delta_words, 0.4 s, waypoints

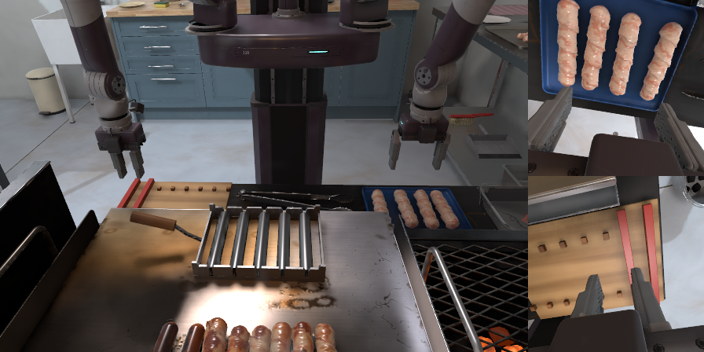R -342 486 769, 1 100 0, -100 1 8, 34. L 349 488 776, 0 100 0, -100 0 6, 94. Base. Camera 625, -2 55 83, 100 3 0

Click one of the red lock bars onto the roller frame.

R left 14 down 66 away 33 tipaway 0 L right 0 B500500500
